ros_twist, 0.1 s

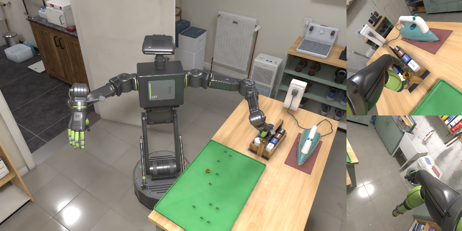R 521 -397 350, 0 0 -100, 99 -16 0, 96, tips 15 -12 123, 21 106 124, 4 106 125, -13 107 122, -28 104 102. L 428 558 131, 1 -2 -100, 46 -89 2, 19, tips 16 -29 124, 23 -64 125, 6 -62 125, -10 -43 56, -22 -42 51. Base. Camera 1485 -104 1256, -76 10 -64, 12 99 0

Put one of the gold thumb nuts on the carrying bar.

right_twist: {linear: {x: 0.000, y: 0.000, z: 0.000}, angular: {x: 0.00, y: 0.00, z: 0.00}}
right_gripper: {position: 0.096}
right_thumb: {thumb_x: 0.000, thumb_y: 0.000, thumb_z: 0.000}
right_index: {index_x: 0.000, index_y: 0.000, index_z: 0.000}
right_middle: {middle_x: 0.000, middle_y: 0.000, middle_z: 0.000}
right_ring: {ring_x: 0.000, ring_y: 0.000, ring_z: 0.000}
right_little: {little_x: 0.000, little_y: 0.000, little_z: 0.000}
left_twist: {linear: {x: -0.008, y: 0.010, z: 0.007}, angular: {x: 0.01, y: 0.00, z: -1.68}}
left_gripper: {position: 0.004}
left_thumb: {thumb_x: 0.000, thumb_y: 0.000, thumb_z: 0.000}
left_index: {index_x: 0.000, index_y: 0.000, index_z: 0.000}
left_middle: {middle_x: 0.000, middle_y: 0.000, middle_z: 0.000}
left_ring: {ring_x: 0.000, ring_y: 0.000, ring_z: 0.000}
left_little: {little_x: 0.000, little_y: 0.000, little_z: 0.000}
cmd_vel: {linear: {x: 0.000, y: 0.000}, angular: {z: 0.00}}
